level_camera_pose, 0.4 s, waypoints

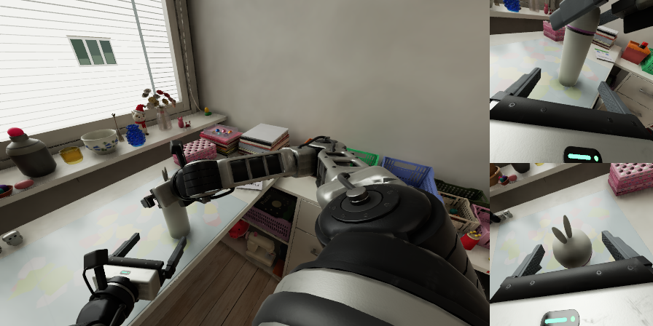R -206 315 381, -62 58 53, 65 0 76, 110. L -210 390 283, 9 21 97, 100 0 -9, 110. Camera 474, 0 51 86, 100 0 0
R448579345438558553565500576110 L448597321509521597600500491110

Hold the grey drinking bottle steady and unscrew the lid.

R448578346442563552569503573110
